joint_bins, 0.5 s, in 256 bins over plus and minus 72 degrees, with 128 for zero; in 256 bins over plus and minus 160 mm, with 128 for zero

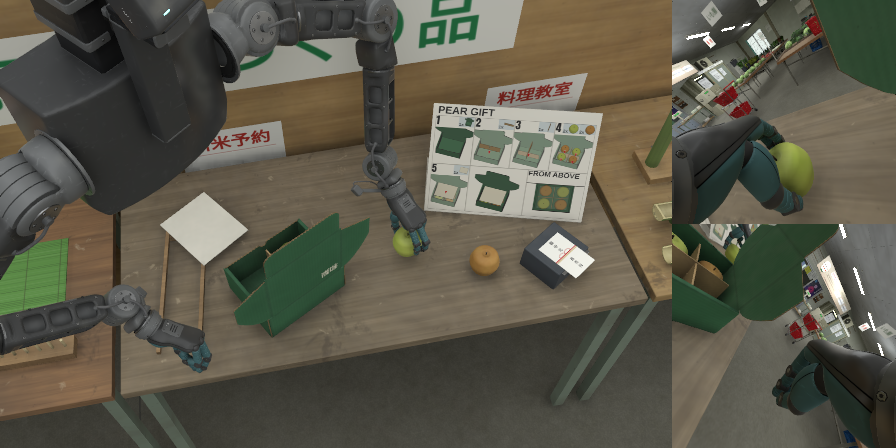R joints -21 54 -65 117 -64 -49 72, 187 -168 950, 35 -17 -92, 78 60 19, 0, tips 13 41 124, 23 47 124, 6 51 125, -10 41 60. L joints 25 69 -96 88 -65 -27 143, 324 418 877, 11 -1 -99, -98 18 -11, 66, tips 15 -7 125, 24 -88 126, 6 -87 125, -10 -43 56. Torso joints 645. Base. Camera 852 -418 2349, -39 42 -82, 77 64 -4

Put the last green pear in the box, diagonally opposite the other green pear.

128 128 128 128 128 128 128 0 128 128 128 128 128 128 128 128 128 128 128 128 114 135 118 139 97 93 138 135 128 128 128 128 128 128 128 128 128 128 128 128 128 128 128 128
